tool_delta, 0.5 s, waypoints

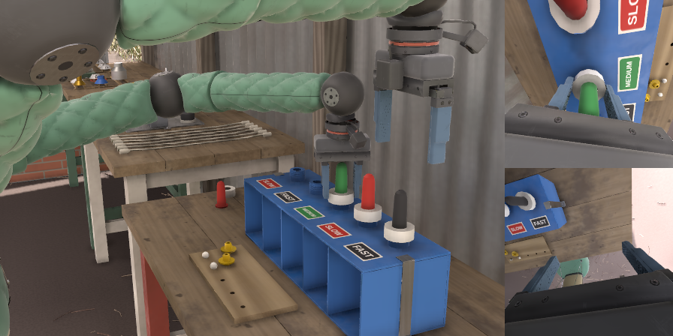R 205 211 794, 0 100 0, 37 0 -93, 110. L 177 426 1211, 0 100 0, -100 0 -1, 52. Base. Camera 611, -1 29 96, 100 2 0

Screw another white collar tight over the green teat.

R501500500 L500500500500500536490 B500500500
